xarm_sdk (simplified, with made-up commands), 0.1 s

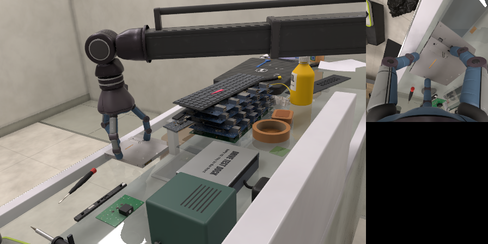R 511 -798 19, -2 4 -100, -1 100 4, 83, tips 0 -27 146, 49 33 147, -54 33 145. Camera 1037 -218 400, -74 -54 -40, -56 82 -7
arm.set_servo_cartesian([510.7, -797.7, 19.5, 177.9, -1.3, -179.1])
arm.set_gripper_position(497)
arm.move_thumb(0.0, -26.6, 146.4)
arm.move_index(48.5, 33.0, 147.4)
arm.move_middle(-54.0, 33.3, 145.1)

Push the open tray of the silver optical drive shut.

arm.set_servo_cartesian([509.7, -799.2, 17.5, 178.0, -1.3, -179.2])
arm.set_gripper_position(412)
arm.move_thumb(0.0, -38.0, 148.8)
arm.move_index(29.3, 22.4, 147.1)
arm.move_middle(-35.7, 25.2, 145.8)
